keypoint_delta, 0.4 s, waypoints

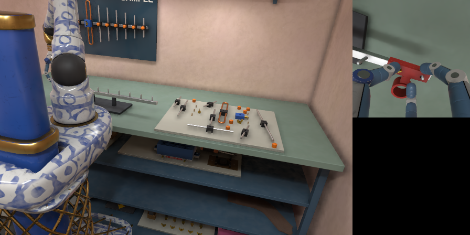R -585 397 1266, 0 100 -2, -88 1 48, 37, tips 0 -29 148, 22 12 147, -22 12 147. Base. Camera 500, 2 41 91, 100 -6 0

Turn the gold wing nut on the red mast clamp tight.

R510489482501501529496500474t500507498i500500500m499500500 B500500500
